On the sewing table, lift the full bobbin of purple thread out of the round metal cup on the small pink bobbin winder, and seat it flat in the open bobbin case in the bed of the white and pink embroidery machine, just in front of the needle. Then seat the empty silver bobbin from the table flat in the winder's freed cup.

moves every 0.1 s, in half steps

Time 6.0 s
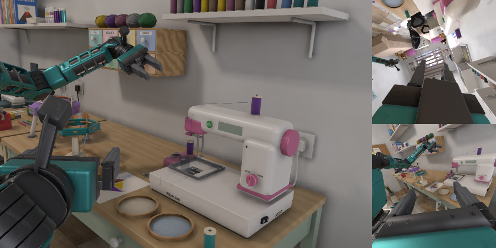C515 R458539356496507600600502504094e401580296 L474521493565534432573447544042e375537507

L509530526538514513500e522434512
L507528524534510511500e532470501
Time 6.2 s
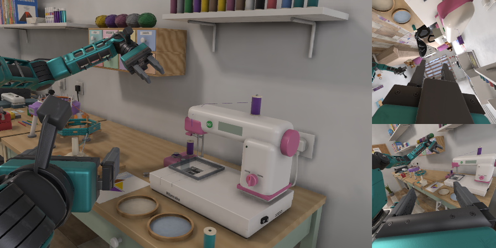C515 R458539356496507600600502504094e401580296 L474525496560546434577445532042e377529509

L509532526540510511500
L509536528546512511500
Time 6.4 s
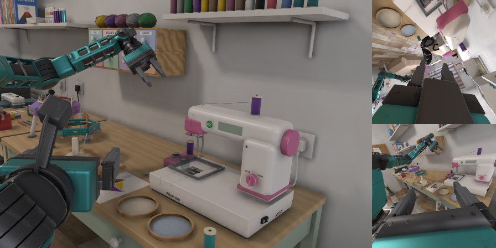C515 R458539357496507600600502504094e401580296 L475528499555559440581445520042e381528508

L509536530550514509500
L509538530550514507500
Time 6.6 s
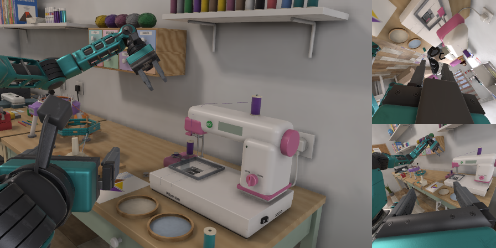C515 R458539356496507600600502504094e402580296 L476531502551568447583445508042e387527507

L507540532550514505500
L505544534550514503500
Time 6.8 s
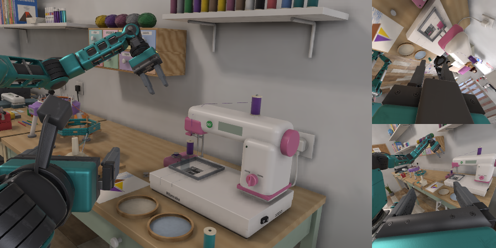C515 R458539356496507600600502504094e402580296 L476536505547578459584446493042e389527506

L505546534552514503500
L505550536552516501500
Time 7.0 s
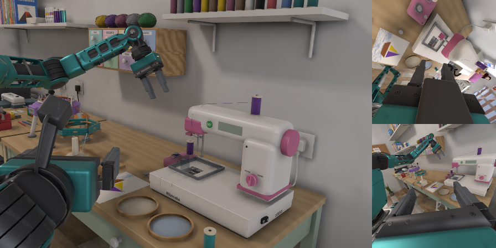C515 R458539356496507600600502504094e401580296 L477542510543587476583451474042e389527506

L505554538550516499500
L503558540548516499500
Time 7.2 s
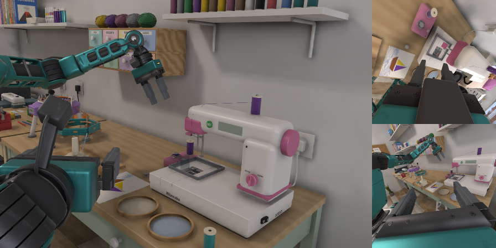C515 R458539356496507600600502504094e401580296 L477547513542590487582456463042e388527507

L503566542548518499500
L505574546548520499500
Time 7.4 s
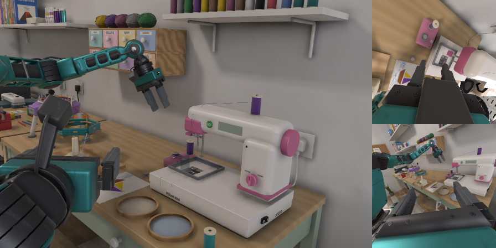C515 R458539356496507600600502504094e401580296 L478557519542590504578466447042e385527507

L513580546546520499500
L521584542540518501500
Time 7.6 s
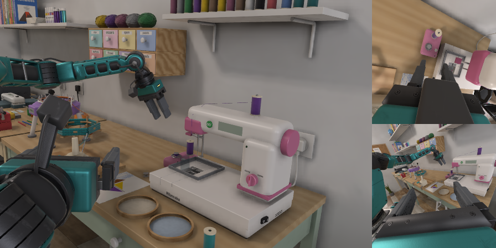C515 R458539356496507600600502504094e401580296 L479563523543589514574474438042e383528508

L529586533534516501500
L535584527528514501500
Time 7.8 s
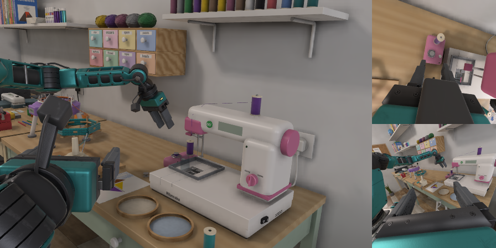C515 R458539356496507600600502504094e401580296 L482573527544587523570483431042e385531507

L535578525526512501500
L534574521524512503500
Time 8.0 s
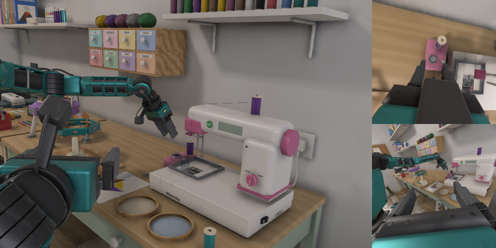C515 R458539356496507600600502504094e401580296 L487584531544584531565493425042e389536505

L526560517518510502500
L518540512512506500500
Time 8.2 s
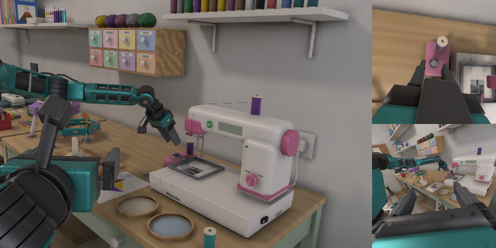C515 R458539356496507600600502504094e402580296 L489589532545583534563498422042e392539503

L510520506506502500500
L504506502502500500500
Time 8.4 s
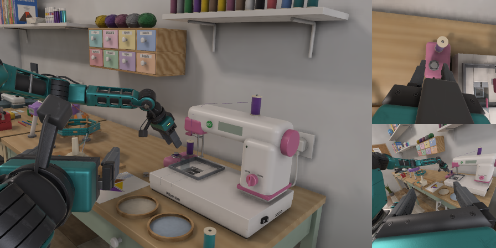C515 R458539356496507600600502504094e401580296 L490592533545582536562500422042e393540502

hold
hold
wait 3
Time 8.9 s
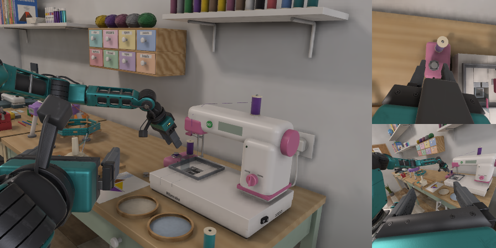C515 R458539356496507600600502504094e401580296 L490592533545582536562500422042e393540502

L508512502500500500495
L516524506
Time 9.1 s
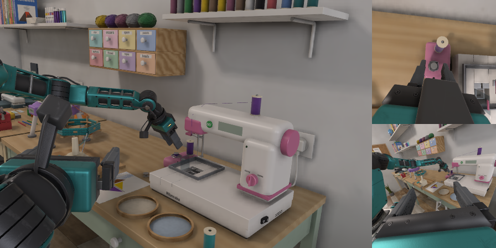C515 R458539356496507600600502504094e401580296 L491593533545582536562500422042e394541501

L514526506
L510522504502500500495
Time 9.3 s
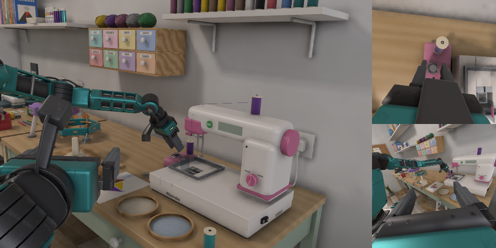C515 R458539356496507600600502504094e401580296 L493596534545582536562500422033e396543499

L506520504
L506518502500500500496
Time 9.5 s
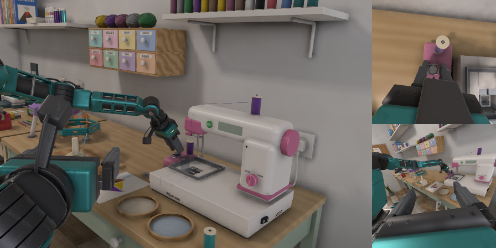C515 R458539356496507600600502504094e401580296 L494598534545582536562501422028e398544498

hold
L500502500
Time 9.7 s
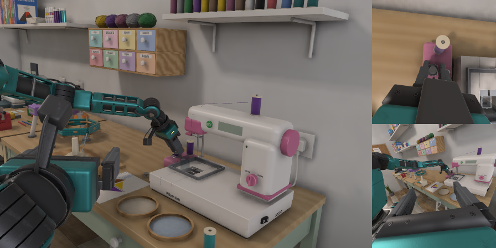C515 R458539356496507600600502504094e401580296 L494599534545582536562500422028e398544498

L500500500500500500495
hold
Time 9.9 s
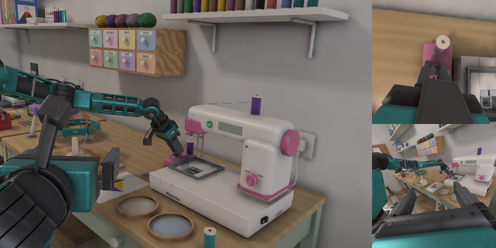C515 R458539356496507600600502504094e401580296 L494599534545582536562500422023e398544498

L500500500500500500495
hold
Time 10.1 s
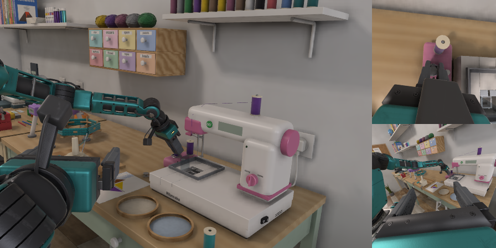C515 R458539356496507600600502504094e401580296 L494599534545582536562500422020e398544498

L500500500500500500495
L500500500
L500500500500500500495
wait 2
L500484500
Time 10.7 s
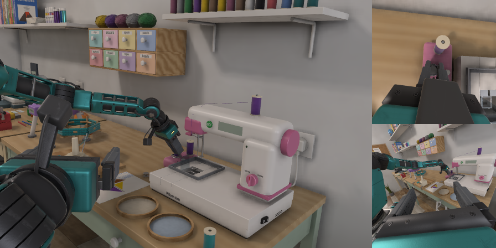C515 R458539356496507600600502504094e401580296 L494599534545582536562500422019e398544498

L498468496
L489464470500498500500
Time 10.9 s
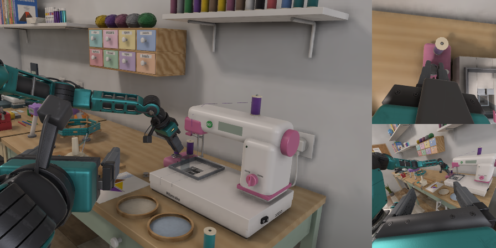C515 R458539356496507600600502504094e401580296 L494597534545582536562501422019e397543499

L481470440500494500500
L472474423500490502500
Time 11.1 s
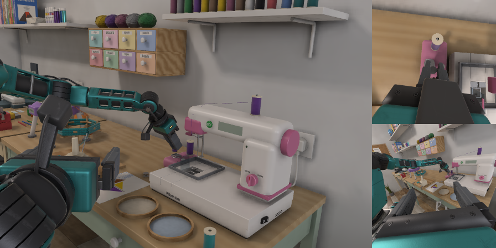C515 R458539356496507600600502504094e401580296 L492592528544582537564501423019e394541501

L470470415500490502500
L468468411502490502500
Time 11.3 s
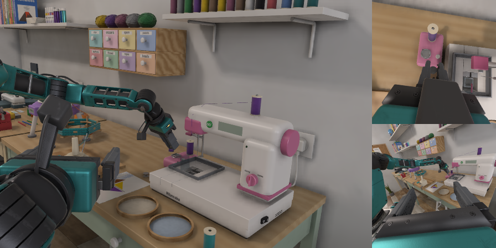C515 R458539356496507600600502504094e402580296 L488589518542582539567501425019e392540502

L470470411502490502500
L476472410500490502500e510512492
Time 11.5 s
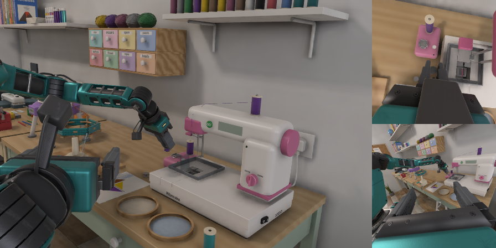C515 R458539356496507600600502504094e402580296 L486586511541581541569502427019e391539503

L488472412500490502500
L514480424500490502500
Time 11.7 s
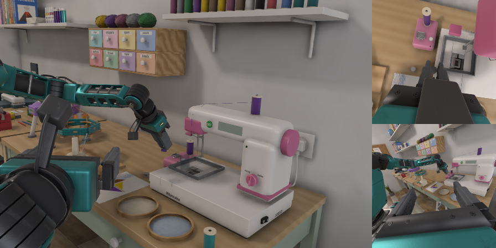C515 R458539356496507600600502504094e401580296 L483582499538582543572503431019e393542501

L543488437500492500500
L561498455500494500500
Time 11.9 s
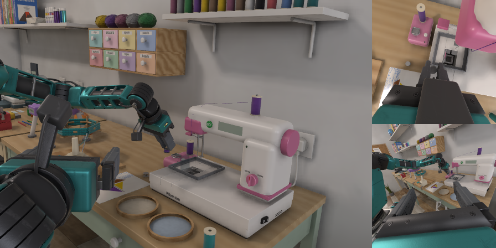C515 R458539356496507600600502504094e401580296 L486581493537582544574503433019e401545496

L567502467
L556502477
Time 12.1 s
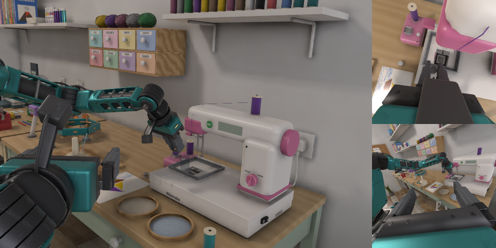C515 R458539356496507600600502504094e401580296 L493581488536582545575503434019e408546491

L538502485502500500500
L518500494
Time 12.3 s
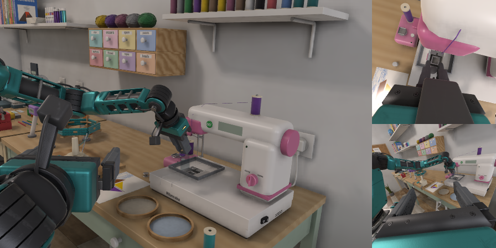C515 R458539356496507600600502504094e401580296 L500581486536582545575504434019e412547488

hold
L500500500
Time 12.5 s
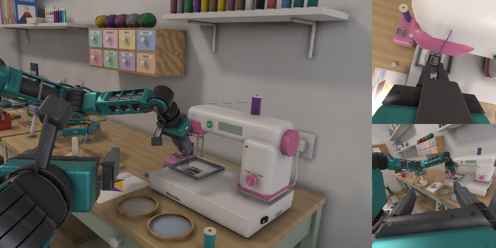C515 R458539356496507600600502504094e401580296 L500581486536582546575504434019e413547487

hold
hold
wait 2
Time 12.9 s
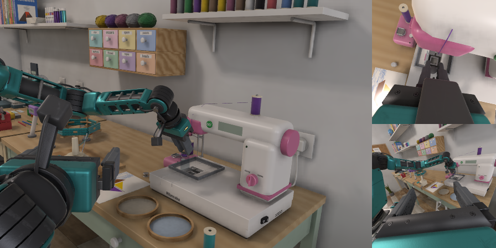C515 R458539356496507600600502504094e401580296 L500581486536582546575504434019e413547487

L506518506
L512536512498498500500
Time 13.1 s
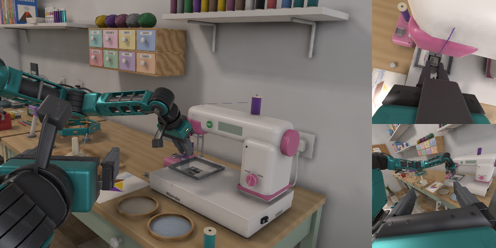C515 R458539356496507600600502504094e401580296 L501584486535582545576504435019e413547487

L516544516
L518544518
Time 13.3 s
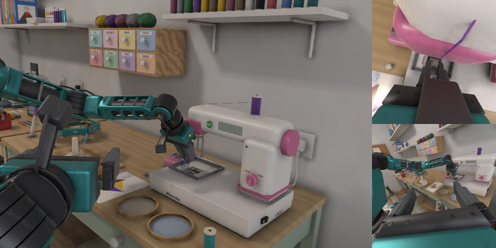C515 R458539356496507600600502504094e401580296 L503587488535582545576503435019e413548486

L516544516e508500492
L514538516
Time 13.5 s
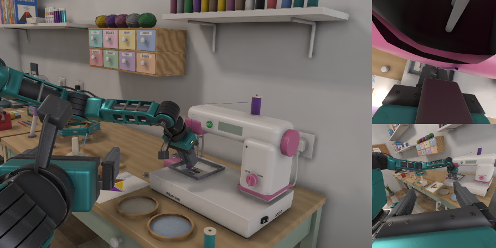C515 R458539356496507600600502504094e401580296 L505593490535582545576503435019e414548484

L512528512
L508522508
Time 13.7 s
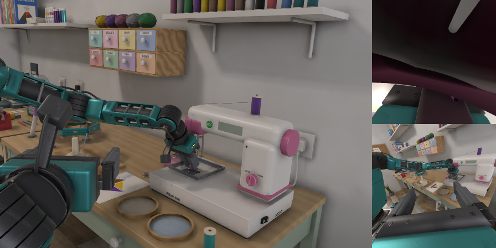C515 R458539356496507600600502504094e401579296 L506596491535582545576503435019e415549484

L504518504
L502516502
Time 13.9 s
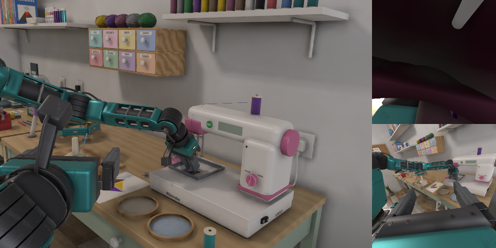C515 R458539356496507600600502504094e401579296 L507598492535582545576503435019e415549483

L500516500
L500514500
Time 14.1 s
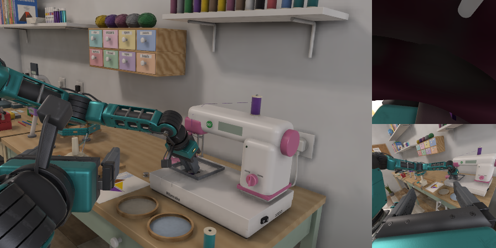C515 R458539356496507600600502504094e401579296 L507600492535582545576503435019e415550482

hold
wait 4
L500502500500500500510
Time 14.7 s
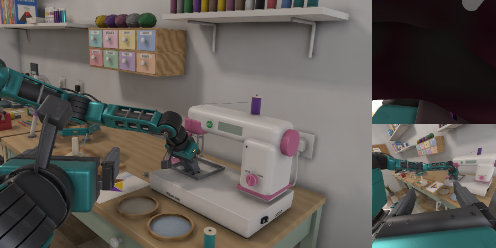C515 R458539356496507600600502504094e401579296 L507600492536582545576503435019e415550482

L500502500500500500503
L498494498
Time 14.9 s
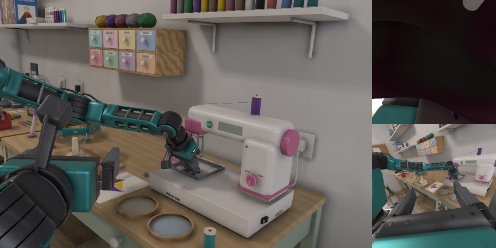C515 R458539356496507600600502504094e401579296 L507600492536582545576503435025e415550482

L496480492
L486464484
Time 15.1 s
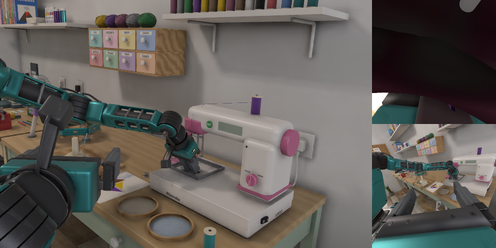C515 R458539357496507600600502504094e401579296 L506599491535582545576503435022e415550483

L475454477
L467450469
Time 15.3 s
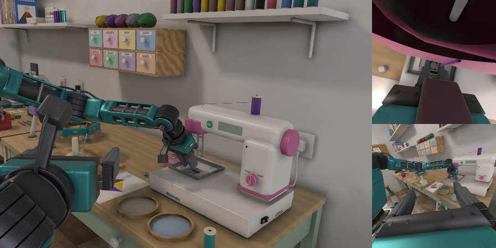C515 R458539356496507600600502504094e401579296 L504594488536582545576503435022e413548485

L459444465
L448452481498504502500
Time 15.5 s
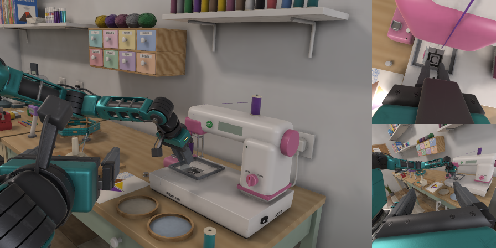C515 R458539356496507600600502504094e401579296 L500589485536582545576503435022e411547488

L436476515494508506500
L429498548490512508520
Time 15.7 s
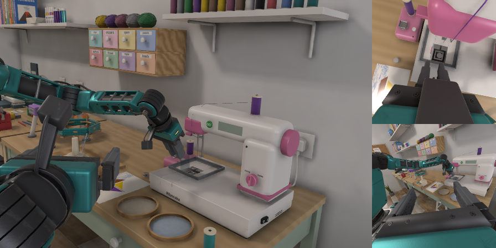C515 R458539356496507600600502504094e401579296 L492584486536583543574503433022e406545493

L429512564488514510500
L433520565488514510500
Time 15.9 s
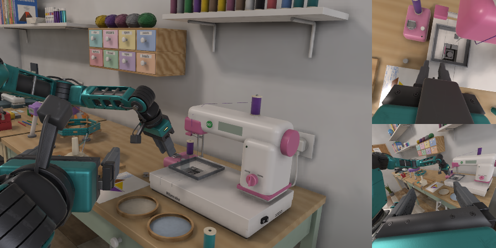C515 R458539356496507600600502504094e401579296 L484585492535586537570503429031e397541500

L439526561490512508500
L445532555492510506500
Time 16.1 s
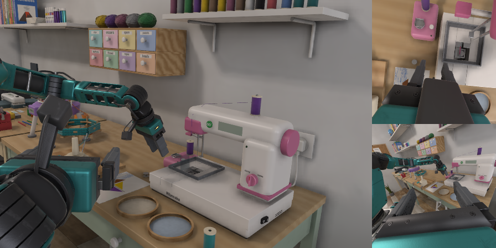C515 R458539356496507600600502504094e401579296 L477588499534589532566502425042e389536504

L453540545494508506500
L463548537494506504500
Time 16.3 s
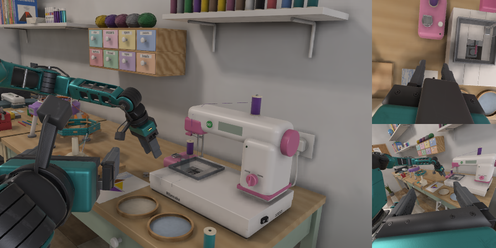C515 R458539356496507600600502504094e401579296 L473591503533590529564501423042e383533507

L469554533496504502500
L475550527498504502500
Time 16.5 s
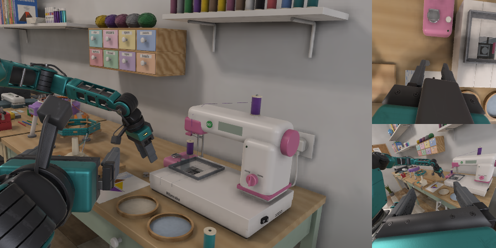C515 R458539356496507600600502504094e401579296 L468599508532591527562501422042e380531508

L482538518
L488522510
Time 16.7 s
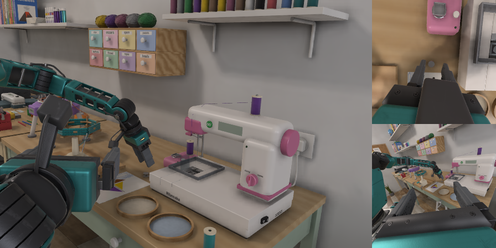C515 R458539356496507600600502504094e401579296 L466603510532591526561501421042e379531508

hold
hold
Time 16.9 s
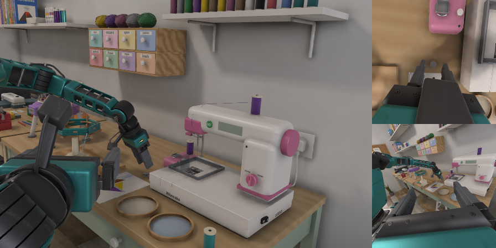C515 R458539356496507600600502504094e401579296 L465604511532591526561501421042e379531508

L500500500
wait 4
L506514502498500502495
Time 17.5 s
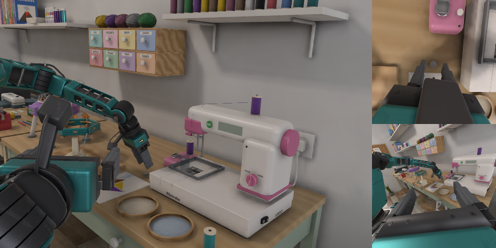C515 R458539356496507600600502504094e401579296 L465604511532591526561501421042e379531508

L510528506
L508530506498502500500
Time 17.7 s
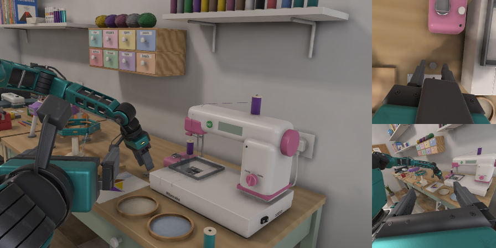C515 R458539356496507600600502504094e401579296 L466607511531592525561501421039e380533507

L506524504498502500495
L504520502500500500500
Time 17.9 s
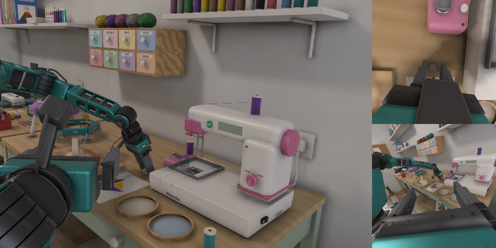C515 R458539356496507600600502504094e401579296 L467610512531592524561500421034e381535507

L504518502500498500495
L502510502
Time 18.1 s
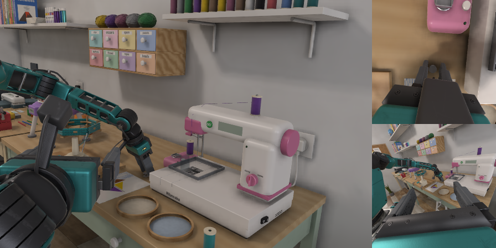C515 R458539356496507600600502504094e401579296 L467612512531592524561500421029e381536506

hold
hold
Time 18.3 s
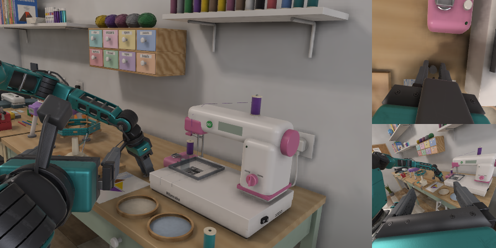C515 R458539356496507600600502504094e401579296 L468612512531592524561500421029e382536506

L500500500500500500495
hold
